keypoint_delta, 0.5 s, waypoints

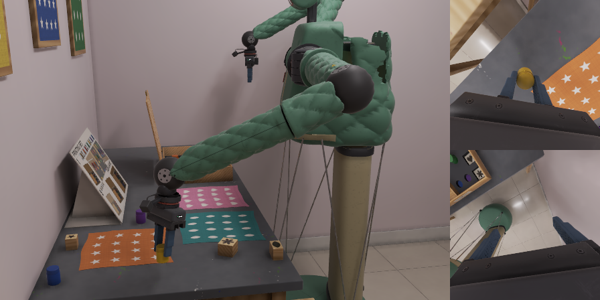R 132 240 2512, 0 100 0, 9 0 100, 110. L -174 560 1137, -12 99 -12, -70 0 72, 32. Base. Camera 635, 0 24 97, 100 1 0

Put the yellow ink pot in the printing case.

R500501501500499500499499500 L496438586508500495493500508 B500500500
